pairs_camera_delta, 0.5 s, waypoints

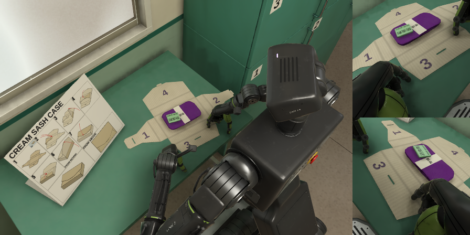R 183 47 1422, -4 82 57, -90 -27 33, 51, tips 15 2 125, 15 91 126, 6 44 74, -10 40 66, -21 39 59. L 18 176 1336, 37 51 77, 34 70 -63, 51, tips 15 -2 124, 15 -91 125, 7 -43 74, -10 -41 66, -22 -39 59. Base. Camera 2028, 0 -56 -83

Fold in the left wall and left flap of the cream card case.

R: position x=-10 y=-37 z=-2 rotation rx=+0.0 ry=+2.7 rz=+3.1 grip=+1 thumb thumb_x=-1 thumb_y=+0 thumb_z=+0 index index_x=+0 index_y=+1 index_z=+0 middle middle_x=+0 middle_y=+0 middle_z=+0 ring ring_x=+0 ring_y=+0 ring_z=+0 little little_x=+0 little_y=+0 little_z=+0 | L: position x=-17 y=-39 z=-2 rotation rx=+0.0 ry=+1.8 rz=+2.5 grip=+1 thumb thumb_x=+0 thumb_y=+0 thumb_z=+0 index index_x=+0 index_y=+0 index_z=+0 middle middle_x=+0 middle_y=+0 middle_z=+0 ring ring_x=+0 ring_y=+0 ring_z=+0 little little_x=+0 little_y=+0 little_z=+0 | base forward=+0 left=+0 turn_left=+0.0
